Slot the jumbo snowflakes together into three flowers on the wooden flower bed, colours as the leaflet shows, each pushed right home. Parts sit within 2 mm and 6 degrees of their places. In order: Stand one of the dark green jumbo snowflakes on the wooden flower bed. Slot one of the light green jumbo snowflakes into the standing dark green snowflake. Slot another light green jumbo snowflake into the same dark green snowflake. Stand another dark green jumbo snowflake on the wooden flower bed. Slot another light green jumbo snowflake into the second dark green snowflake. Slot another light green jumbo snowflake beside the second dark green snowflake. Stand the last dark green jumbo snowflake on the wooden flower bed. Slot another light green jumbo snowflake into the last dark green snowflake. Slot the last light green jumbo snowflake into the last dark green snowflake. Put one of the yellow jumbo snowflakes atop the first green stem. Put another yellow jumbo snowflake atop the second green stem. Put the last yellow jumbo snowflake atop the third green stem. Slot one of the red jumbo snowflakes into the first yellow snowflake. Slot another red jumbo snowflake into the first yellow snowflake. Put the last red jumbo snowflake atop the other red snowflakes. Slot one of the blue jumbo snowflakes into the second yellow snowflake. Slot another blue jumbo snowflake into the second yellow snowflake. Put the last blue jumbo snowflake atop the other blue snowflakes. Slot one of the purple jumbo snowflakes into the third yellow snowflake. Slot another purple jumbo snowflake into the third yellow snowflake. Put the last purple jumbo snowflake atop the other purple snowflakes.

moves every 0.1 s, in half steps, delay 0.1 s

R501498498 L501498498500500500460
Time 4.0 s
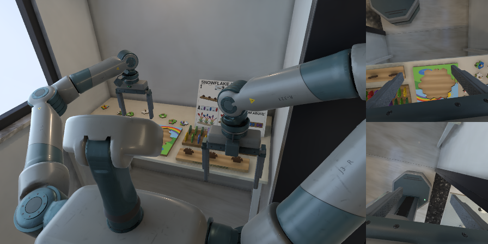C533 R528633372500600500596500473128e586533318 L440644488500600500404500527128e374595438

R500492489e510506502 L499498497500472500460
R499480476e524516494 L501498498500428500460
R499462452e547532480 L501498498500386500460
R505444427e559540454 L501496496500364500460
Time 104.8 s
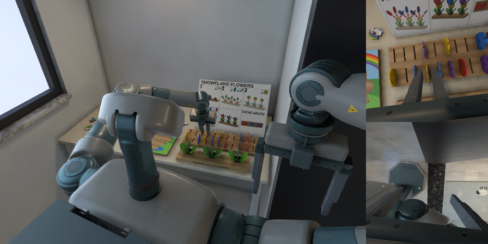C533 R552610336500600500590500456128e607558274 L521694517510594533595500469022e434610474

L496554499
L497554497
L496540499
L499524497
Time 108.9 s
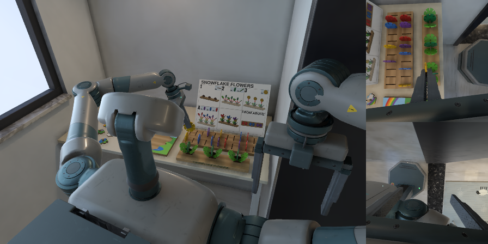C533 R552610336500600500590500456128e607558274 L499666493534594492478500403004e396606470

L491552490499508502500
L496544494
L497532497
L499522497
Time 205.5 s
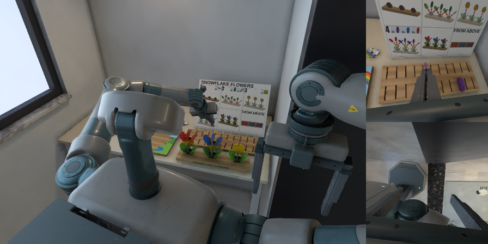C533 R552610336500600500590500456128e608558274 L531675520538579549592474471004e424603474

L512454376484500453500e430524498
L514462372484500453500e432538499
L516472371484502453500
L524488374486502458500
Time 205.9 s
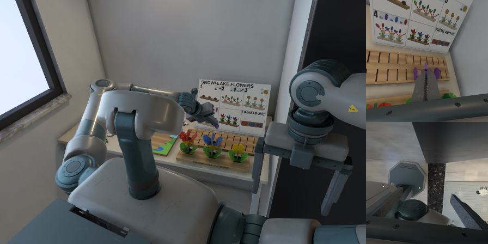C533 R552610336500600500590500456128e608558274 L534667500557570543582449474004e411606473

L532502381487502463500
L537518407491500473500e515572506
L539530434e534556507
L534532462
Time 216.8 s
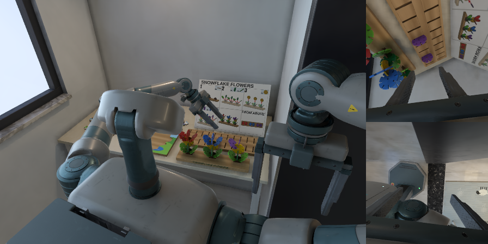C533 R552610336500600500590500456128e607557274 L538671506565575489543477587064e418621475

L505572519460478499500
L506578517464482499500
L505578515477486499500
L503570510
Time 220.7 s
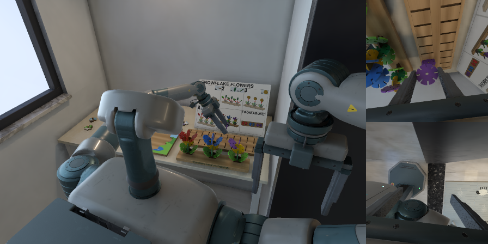C533 R552610336500600500590500456128e607557274 L550679505553583483530500595057e440621474

L560432412516500547500
L557438404514500546500
L554448396514500546500
L549458392515500544500
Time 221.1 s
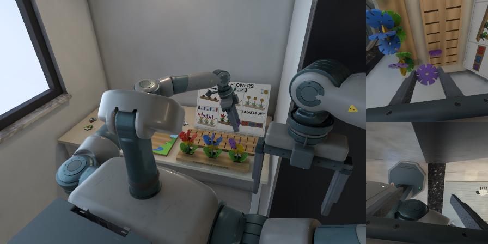C533 R552610336500600500590500456128e607557274 L560668492530595490530500595057e461604467

L541480391515500543500
L533502395513500537500
L521530420509500525500
L510546448
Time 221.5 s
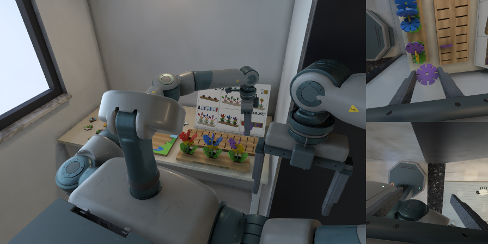C533 R552610336500600500590500456128e607557274 L568664475506600498530500595057e481596455

L501548475500500504500
L498540488
L498528495
L497520497
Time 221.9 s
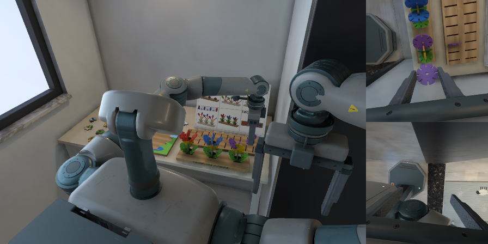C533 R552610336500600500590500456128e607557274 L569671468500600500530500595057e486598452

hold
L498504499
hold
hold
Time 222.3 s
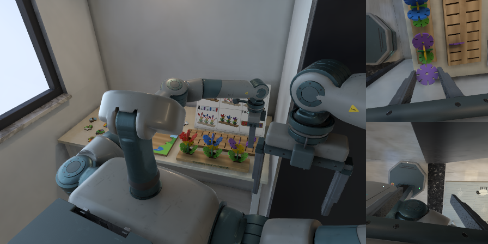C533 R552610336500600500590500456128e607557274 L570674468500600500530500595057e486600453

hold
L493498502500500496500
L488498504499500491500
L483502506497500490500
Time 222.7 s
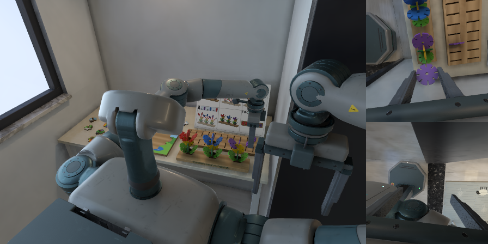C533 R552610336500600500590500456128e607557274 L569674468501600500530500595057e485600453

L478510506
L477516504
L477520504
L477520504
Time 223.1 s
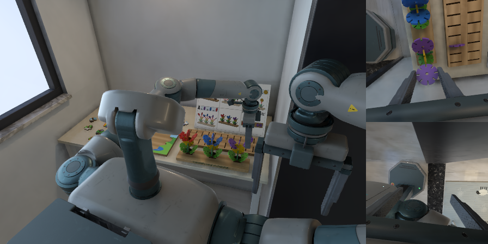C533 R552610336500600500590500456128e607557274 L566676469504600499530500595057e480600457

L477520504
L481516503
L488508502
hold
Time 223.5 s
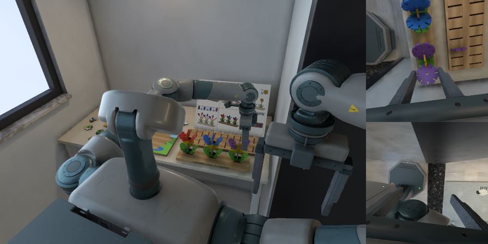C533 R552610336500600500590500456128e607557274 L564679470505600499530500595057e477601459

hold
hold
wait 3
L496500500
hold
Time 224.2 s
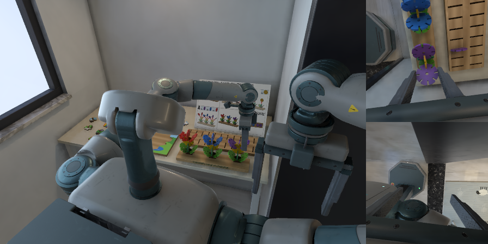C533 R552610336500600500590500456128e607557274 L563680470504600499530500595057e477602459

hold
L491506501
L488512502
L488514502
L490510503
hold
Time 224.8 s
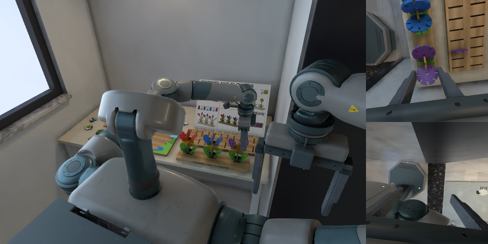C533 R552610336500600500590500456128e607557274 L562681471504600499530500595057e476602460

hold
hold
L498502499
L501500498500500500514
L501500498500500500510
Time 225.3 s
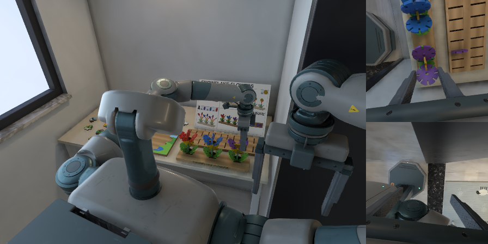C533 R552610336500600500590500456128e607557274 L562681471504600499530500595057e475602460

hold
hold
hold
L498494499
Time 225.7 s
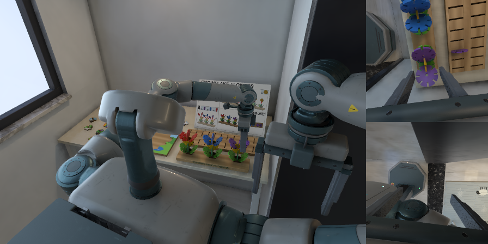C533 R552610336500600500590500456128e607557274 L563681471504600498530500595067e476602460

L498490499
L498468499
L497444501502502501500
L497426507504510501500
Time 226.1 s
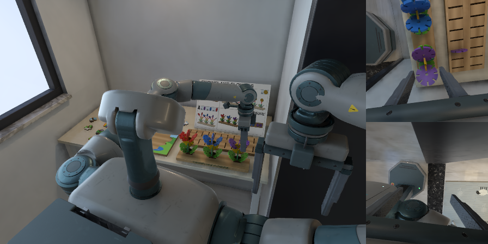C533 R552610336500600500590500456128e607557274 L563680471504600499530500595067e476602459

L498426516506520502500
L499444525507532503500
L500466532509540506500
L500486539510544506500
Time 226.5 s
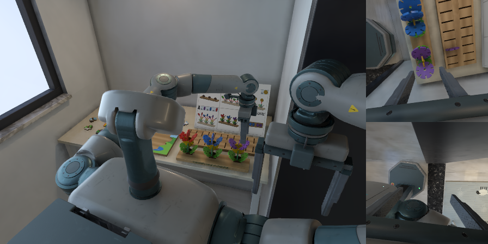C533 R552610336500600500590500456128e607557274 L563669473503600501539498592067e476596458

L502498539512546507500
L501506541513546505500
L501510541513548505500
L500512539513548505500
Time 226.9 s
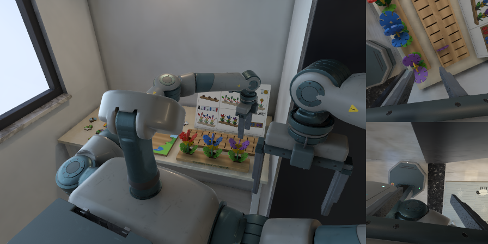C533 R552610336500600500590500456128e607557274 L563668479500600506561495579067e480597456

L500516539513548505500
L500516539513546505500
L500518539513546505460
L501518537513546505460
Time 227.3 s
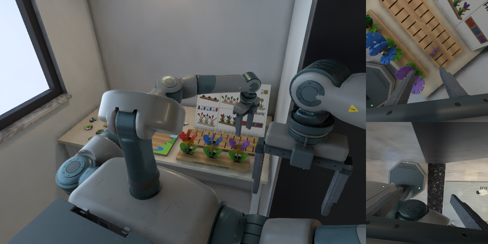C533 R552610336500600500590500456128e607557274 L564670486500599513580492560067e481599455

L501520537513548505467
L501520535513548505500
L499522534512548507500
L500524532513546505500
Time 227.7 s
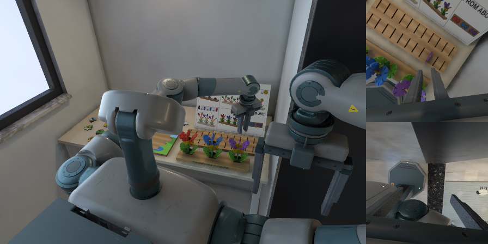C533 R552610336500600500590500456128e607557274 L564674492501598519593492536022e481601456

L498526532513546505500
L499528530513546505500
L500530528513548505500
L499532523513548505500
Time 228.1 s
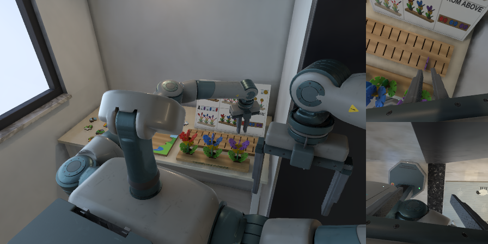C533 R552610336500600500590500456128e607557274 L565678497503597525599494511022e480604457

L501534520513548505500
L498536516510546506500
L499538514510542506500
L498544510507532503500
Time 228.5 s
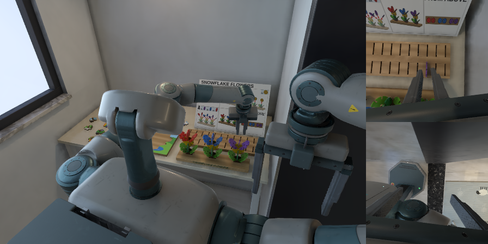C533 R552610336500600500590500456128e607557274 L565684501508595530599497484022e478606459

L498548506506520502500
L497542501
L497530501
L498514499
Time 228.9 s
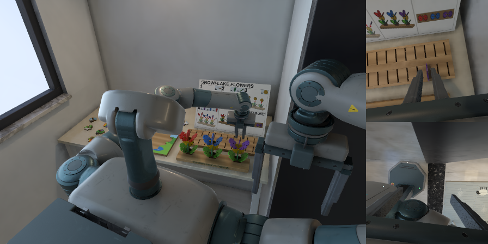C533 R552610336500600500590500456128e607557274 L565692502510594532595500470022e477611460

L498506499
hold
hold
hold
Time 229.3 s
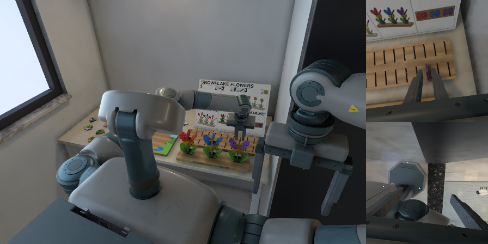C533 R552610336500600500590500456128e607557274 L565694502510594533595500469022e477612460

L496518499
L496538500
L496552500
L497552501
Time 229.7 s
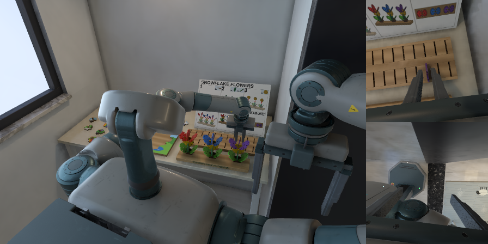C533 R552610336500600500590500456128e607557274 L565697502510594532595500469022e477613460

L498538499
L498524499
L496510499
hold
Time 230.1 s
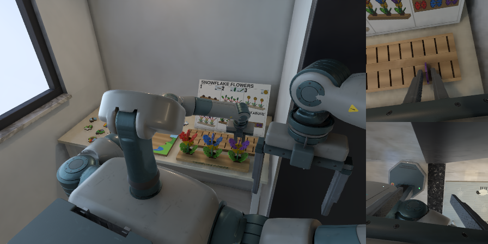C533 R552610336500600500590500456128e607557274 L565704503510594532595500469022e478618460

hold
L498498499501500498478
hold
hold
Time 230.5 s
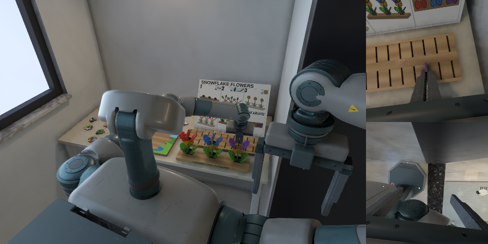C533 R552610336500600500590500456128e607557274 L565704503510594533595500469004e478618460

L498498499500500500500
hold
hold
hold
L496476499
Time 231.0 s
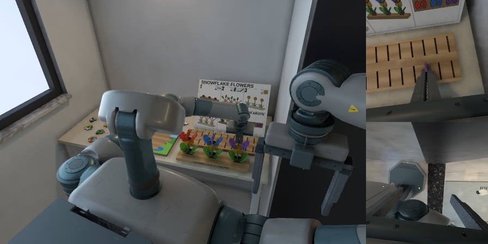C533 R552610336500600500590500456128e607557274 L565704503510594533595500469004e478618460

L496452499e498470499
L494414489e491440501
L491390475
L484378453
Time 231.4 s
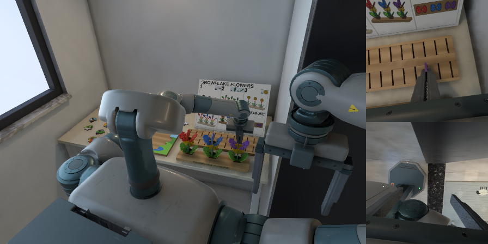C533 R552610336500600500590500456128e607557274 L565698502511594533595500469004e477614460

L480378432
L474382414
L473388405497500501500
L469394400
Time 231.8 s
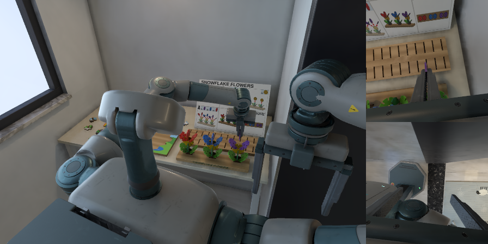C533 R552610336500600500590500456128e607557274 L563679493511594533595500469004e472599461

L471404400
L473434410
L478470429497500501500
L483504455
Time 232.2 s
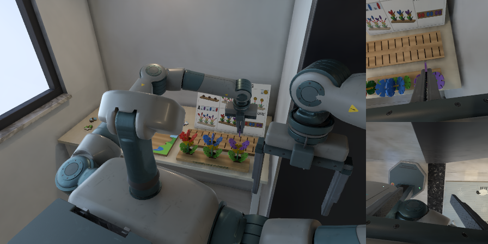C533 R552610336500600500590500456128e607557274 L558664478511594533595500469004e467586460

L490522477
L495524490
L497520497
hold
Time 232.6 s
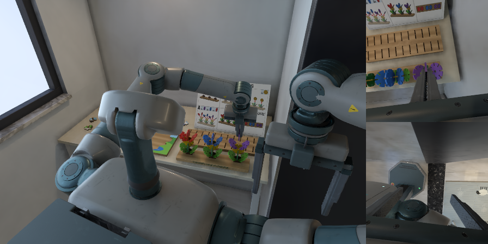C533 R552610336500600500590500456128e607557274 L557666472510594532595500469004e466586460

hold
L498500499
hold
hold
hold
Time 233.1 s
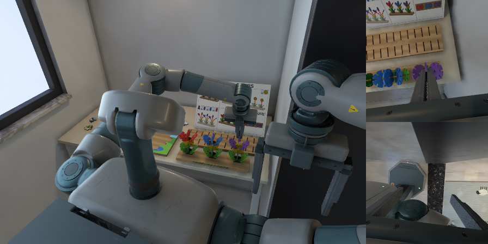C533 R552610336500600500590500456128e607557274 L557667472510594532595500469004e467587460

L498506499
L496514499
L496524499
L496530499
L498534499
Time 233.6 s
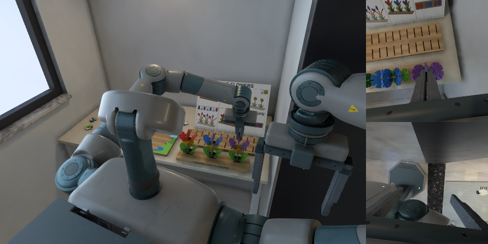C533 R552610336500600500590500456128e607557274 L557670472510594532595500469004e467588460

L498532499
L498522499
hold
hold
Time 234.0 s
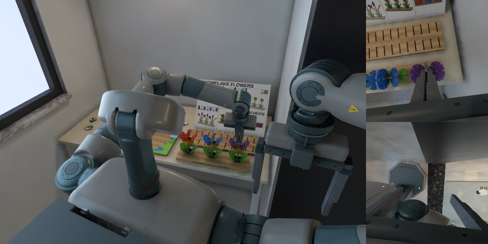C533 R552610336500600500590500456128e607557274 L557675472510594532595500469004e467591461

L496500499
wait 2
L498506499
L498514499
hold
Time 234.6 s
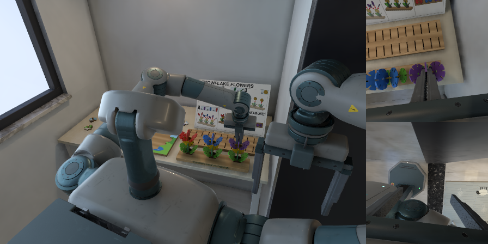C533 R552610336500600500590500456128e607557274 L557676472510594532595500469004e467592461

hold
hold
hold
L496498499500500500514
L496498499500500500509
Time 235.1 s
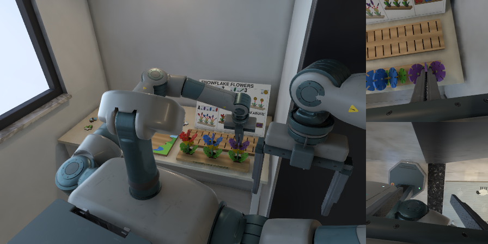C533 R552610336500600500590500456128e607557274 L557677472510594532595500469004e468592461

hold
hold
hold
L498496499
L498490499
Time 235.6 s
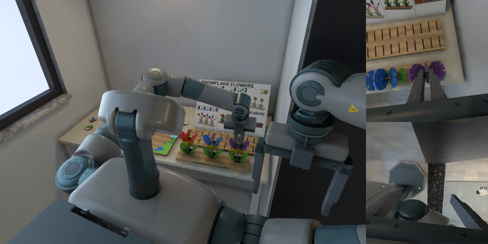C533 R552610336500600500590500456128e607557274 L557677472510594532595500469013e468592461

L498468499
L496440500e493464491
L485408500
L468388500
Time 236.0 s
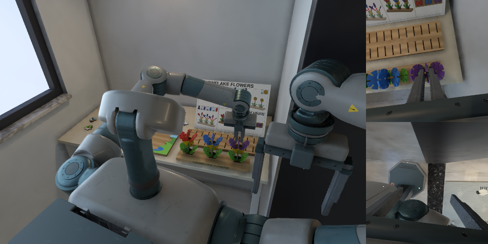C533 R552610336500600500590500456128e607557274 L557672472510594532595500469013e467590461

L434394500
L400414503
L373442506
L362462508
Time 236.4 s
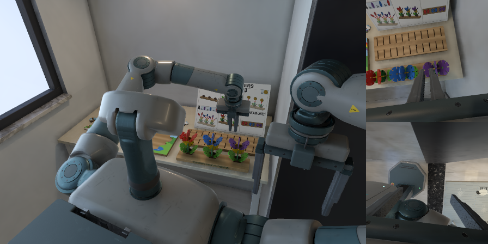C533 R552610336500600500590500456128e607557274 L546656473511594532595500469013e458580461

L356476510e365478520
L355484514499500502540e363486515
L362488519499500502540e369494511
L373492521499500502540e379502508
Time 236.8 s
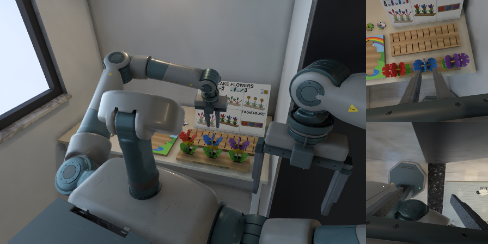C533 R552610336500600500590500456128e607557274 L524652475511594533595500469046e436575464

L400496519497500501537e403506505
L429498517
L460500510
hold
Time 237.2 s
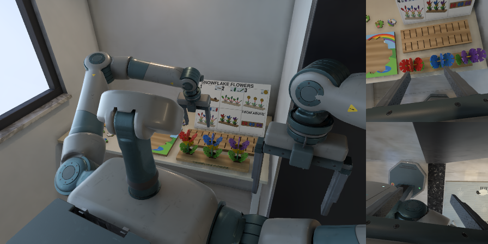C533 R552610336500600500590500456128e607557274 L509651478511594532595499469090e418576465

hold
hold
L496498499
hold
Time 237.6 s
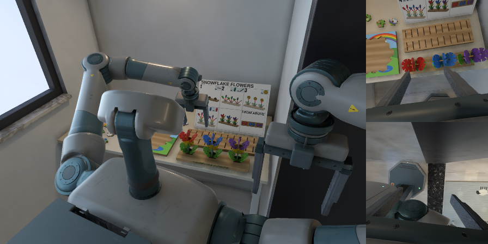C533 R552610336500600500590500456128e607557274 L507651478511594531595500469090e416576465

hold
hold
hold
hold
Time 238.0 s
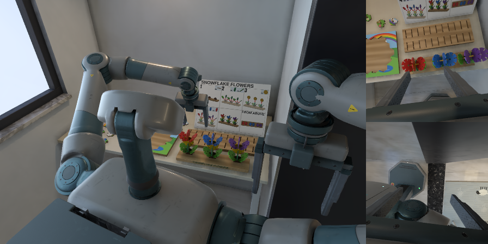C533 R552610336500600500590500456128e607557274 L507651478510594531595500469090e416576465

hold
hold
hold
hold
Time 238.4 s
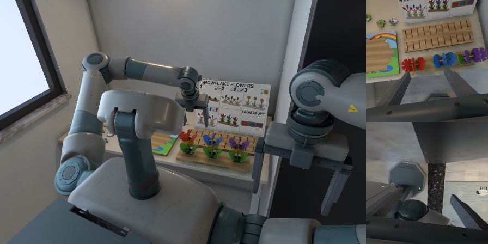C533 R552610336500600500590500456128e607557274 L507651478510594531595500469090e416576465

done
